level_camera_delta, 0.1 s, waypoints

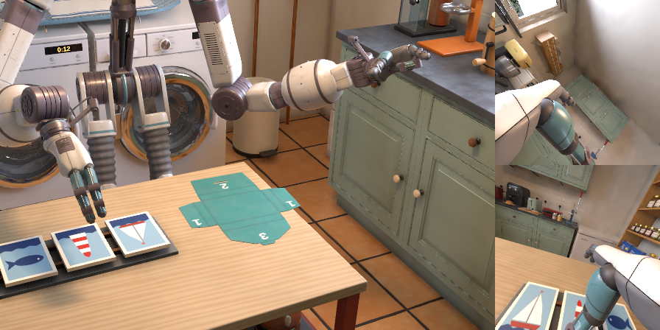R -294 809 1304, 32 94 -13, 28 -23 -93, 119, tips 21 -45 130, 30 160 130, 6 160 132. L 413 617 1724, -21 -17 -96, -91 39 13, 83, tips 21 14 152, 22 -125 154, 8 -54 93. Base. Camera 937, 2 47 88, 100 -4 0

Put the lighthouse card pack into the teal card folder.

R484509494498495512500t500500500i500500500m500501500 L500500500499500499501t500500500i500496498m500500501 B500500500
